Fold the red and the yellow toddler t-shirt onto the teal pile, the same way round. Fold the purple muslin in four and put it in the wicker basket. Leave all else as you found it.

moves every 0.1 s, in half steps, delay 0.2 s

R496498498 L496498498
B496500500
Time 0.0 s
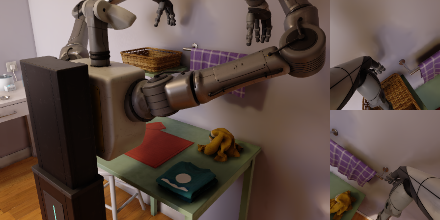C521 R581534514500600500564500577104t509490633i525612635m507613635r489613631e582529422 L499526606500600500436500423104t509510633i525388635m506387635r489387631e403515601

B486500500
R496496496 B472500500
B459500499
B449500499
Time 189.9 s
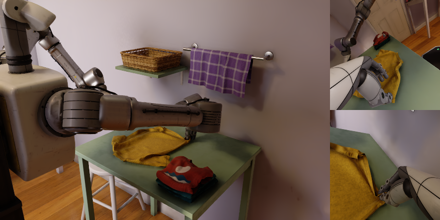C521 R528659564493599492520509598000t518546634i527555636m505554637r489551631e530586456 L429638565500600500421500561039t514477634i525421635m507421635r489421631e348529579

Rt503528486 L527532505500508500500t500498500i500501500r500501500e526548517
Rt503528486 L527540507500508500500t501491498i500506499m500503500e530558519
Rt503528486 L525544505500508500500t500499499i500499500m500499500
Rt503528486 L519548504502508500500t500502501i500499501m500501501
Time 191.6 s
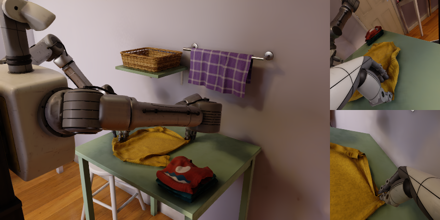C521 R528659564493599492520509598000t518546634i527555636m505554637r489551631e530586456 L439661568500600500429501570034t514475634i525425635m507424635r489424631e360552585

Rt503528486 L498504498t501495500i500504500m500504500r500505500
Rt503528486 Lt501496500i500504500m500504500r500505500
Rt503528486 Lt501496500i500504500m500504500r500505500
Rt503528486 Lt501496500i500504500m500504500r500505500
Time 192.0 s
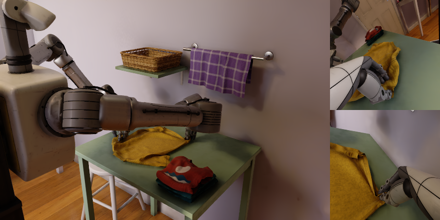C521 R528659564493599492520509598000t518546634i527555636m505554637r489551631e530586456 L439661568500600500429500570024t515469634i525428635m507429635r489430631e360552585

Rt503528486 Lt501496500i500504500m500504500r500505500
Rt503528486 Lt501496500i500504500m500504500r500505500
Rt503528486 Lt501496500i500504500m500504500r500505500
Rt503528486 Lt501495500i500504500m500504500r500505500
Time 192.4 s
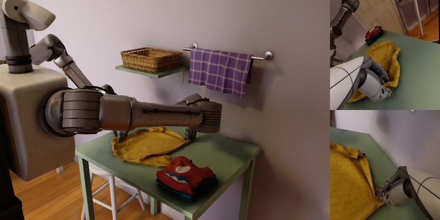C521 R528659564493599492520509598000t518546634i527555636m505554637r489551631e530586456 L439661568500600500429500570015t516465634i525433635m507434635r489437631e360552585

Rt503528486 Lt501495500i500504500m500504500r500505500
Rt503528486 Lt501495500i500504500m500505500r500506500
Rt503528486 Lt501495500i500504500m500505500r500506500
Rt503528486 Lt501494500i500505500m500505500r500505500
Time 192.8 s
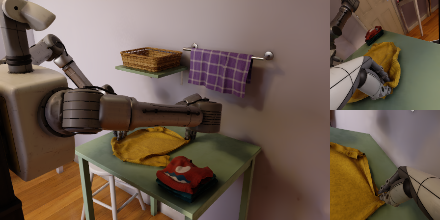C521 R528659564493599492520509598000t518546634i527555636m505554637r489551631e530586456 L439661568500600500429500570007t517461635i525437635m507439635r489443632e360552585

Rt503528486 Lt501493499i500505500m500505500
Rt503528486 Lt501497499i500506500m500506500
Rt503528486 Li500507500m500502499
Rt503528486 Lt502487497i499505498m500504498
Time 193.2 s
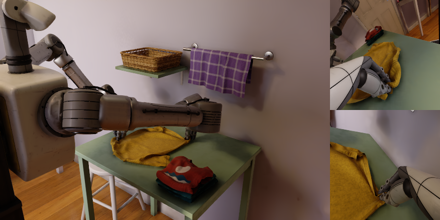C521 R528659564493599492520509598000t518546634i527555636m505554637r489551631e530586456 L439661568500600500429500570002t517460636i525441636m507442637r489448632e361552585

Rt503528486 Lt503475492i497509495m499507496
Rt503528486 Lt504465486i496514493m499510495
Rt503528486 Lt505463483i496517491m499512494
Rt503528486 Lt505464484
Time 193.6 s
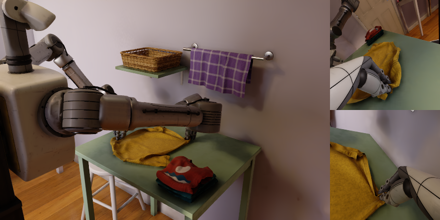C521 R528659564493599492520509598000t518546634i527555636m505554637r489551631e530586456 L439661568500600500429500570000t517459636i524443636m507443636r489448632e361552585

Rt503528486 L500506498t505465484
Rt503528486 Lt505465484
Rt503528486 Lt505465484
Rt503528486 L500506498t505465484
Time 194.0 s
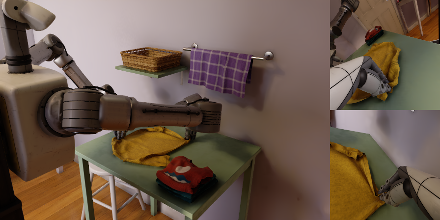C521 R528659564493599492520509598000t518546634i527555636m505554637r489551631e530586456 L439661568500600500429500570000t517458636i519442636m507444636r489448632e361552585

Rt503528486 Lt505465484
Rt503528486 L502506496t505465484
Rt503528486 Lt505465484
Rt503528486 L502506496t505465484
Rt503528486 Lt505465484
Rt503528486 Lt505465484
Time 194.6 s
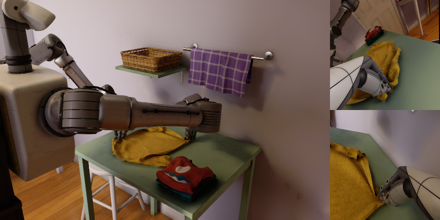C521 R528659564493599492520509598000t518546634i527555636m505554637r489551631e530586456 L439661567500600500429500570000t517458636i519442636m507444636r489448632e361552585

Rt503528486 Lt505465484
Rt503528486 Lt505465484
Rt503528486 Lt505465484
Rt503528486 Lt505465484
Rt503528486 Lt505465484
Rt503528486 Lt505465484
Rt503528486 Lt505465484
Rt503528486 Lt505465484
Rt503528486 L500502496t505465484
Rt503528486 L500494496502500502500t505465484
Rt503528486 L500482496502500504500t505465484
Rt503528486 L501468494505500506500t505465484
Rt503528486 L505460489507500505500t505465484
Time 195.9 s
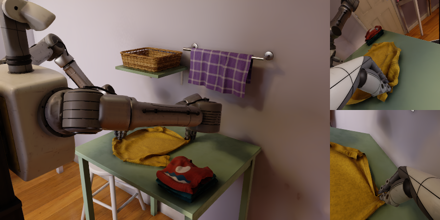C521 R528659564493599492520509598000t518546634i527555636m505554637r489551631e530586456 L440661567500600501429499570000t517458636i519442636m507444636r489448632e362551584

Rt503528486 L507460487507500505500t505465484e515468492
Rt503528486 L512464485505500506500t505465484e519472492
Rt503528486 L516468484505500506500t505465484e525476491
Rt503528486 L520472480505500508500t505465484e527482493
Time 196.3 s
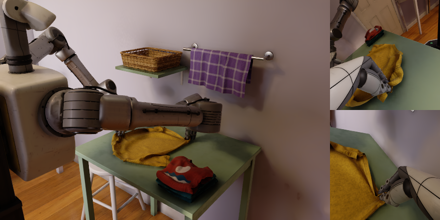C521 R528659564493599492520509598000t518546634i527555636m505554637r489551631e530586456 L440654566496600505429494570000t517458636i519442636m507444636r489448632e364543583

Rt503528486 L522474477505500506500t505465484e527486493
Rt503528486 L523480473505500506500t505465484e539484490
Rt503528486 L527490471507500507500t505465484e551484486
Rt503528486 L529496471507500507500t505465484e559484483
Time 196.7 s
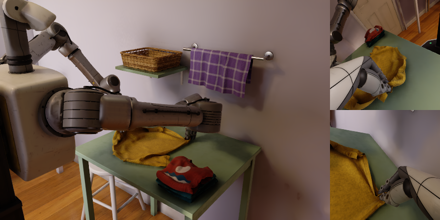C521 R528659564493599492520509598000t518546634i527555636m505554637r489551631e530586456 L444648562492599508429488570000t517458636i519442636m507444636r489448632e369537581

Rt503528486 L529500471507500507500t505465484e560486481
Rt503528486 L529500471507500507500t505465484
Rt503528486 L529500473507500507500t505465484
Rt503528486 L527502473509500507500t505465484
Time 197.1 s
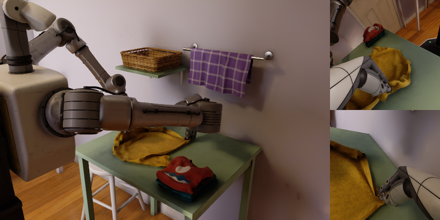C521 R528659564493599492520509598000t518546634i527555636m505554637r489551631e530586456 L449647557487598512430482569000t517458636i519442636m507444636r489448632e380533577

Rt503528486 L527508473509500505500t505465484
Rt503528486 L523516475507500505500t505465484
Rt503528486 L522522477507500507500t505465484
Rt503528486 L518524480507500505500t505465484
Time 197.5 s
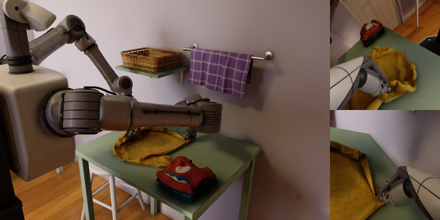C521 R528659564493599492520509598000t518546634i527555636m505554637r489551631e530586456 L456648551481597518431474568000t517458636i519442636m507444636r489448632e393529571

Rt503528486 L514524484506500503500t505465484
Rt503528486 L509520489504500504500t505465484
Rt503528486 L505514491t505465484
Rt503528486 L501508494502500502500t505465484
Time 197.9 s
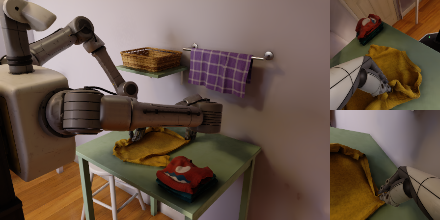C521 R528659564493599492520509598000t518546634i527555636m505554637r489551631e530586456 L460653548477595523432468566000t517458636i519442636m507444636r489448632e403530566

Rt503528486 Lt505465484
Rt503528486 Lt505465484
Rt503528486 Lt505465484
Rt503528486 Lt505465484
